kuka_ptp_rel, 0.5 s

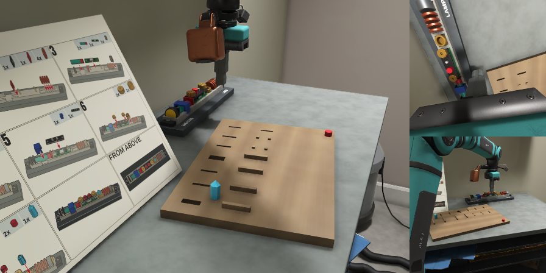R joints 25 21 84 0 75 -132, 782 -342 96, 0 -1 -100, -96 -29 0, 0. Camera 218 395 358, 58 -71 -40, -77 -64 1

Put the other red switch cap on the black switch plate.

PTP_REL {A1 7.27, A2 -10.32, A3 14.87, A4 0.09, A5 -4.56, A6 -7.78}
GRIP(23.0)
